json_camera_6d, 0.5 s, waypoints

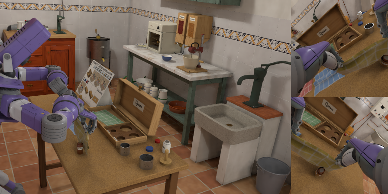R -299 174 1548, -8 93 35, 87 -11 49, 0, tips 16 39 125, 22 50 126, 8 50 126, -13 47 121. L -386 112 1689, -8 93 35, -87 11 -49, 0, tips 15 -41 124, 22 -51 126, 4 -50 125, -13 -47 122. Base. Camera 877, 8 -93 -35
{"right": {"position": [-0.299, 0.174, 1.548], "rotation": [-0.492, -0.346, 0.799, 0.867, -0.111, 0.486], "gripper": 0.000, "thumb": [0.016, 0.039, 0.125], "index": [0.022, 0.050, 0.126], "middle": [0.008, 0.050, 0.126], "ring": [-0.013, 0.047, 0.121]}, "left": {"position": [-0.386, 0.112, 1.689], "rotation": [0.493, 0.342, -0.800, -0.866, 0.110, -0.487], "gripper": 0.000, "thumb": [0.015, -0.041, 0.124], "index": [0.022, -0.051, 0.126], "middle": [0.004, -0.050, 0.125], "ring": [-0.013, -0.047, 0.122]}, "base": [0.000, 0.000, 0.000]}

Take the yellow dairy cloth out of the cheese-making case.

{"right": {"position": [-0.234, 0.239, 1.618], "rotation": [-0.493, -0.346, 0.799, 0.867, -0.113, 0.486], "gripper": 0.000, "thumb": [0.019, 0.075, 0.107], "index": [0.019, 0.029, 0.115], "middle": [0.005, 0.039, 0.119], "ring": [-0.013, 0.047, 0.121]}, "left": {"position": [-0.321, 0.178, 1.760], "rotation": [0.493, 0.341, -0.800, -0.866, 0.110, -0.487], "gripper": 0.000, "thumb": [0.019, -0.073, 0.108], "index": [0.019, -0.031, 0.116], "middle": [0.005, -0.041, 0.121], "ring": [-0.013, -0.047, 0.122]}, "base": [0.000, 0.000, 0.000]}
